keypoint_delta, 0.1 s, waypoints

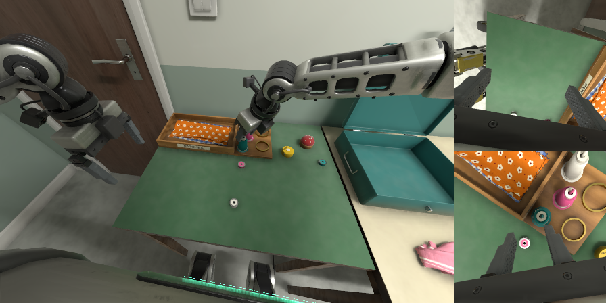R 58 336 358, -22 93 28, 79 0 62, 42. L -245 288 224, 10 99 -1, 14 0 99, 110. Base. Head 9 50. Camera 1239, 0 76 65, 100 0 0

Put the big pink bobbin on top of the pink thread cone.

R485511485516508490523508480 L500499499499499502500501502 B500500500 E499499
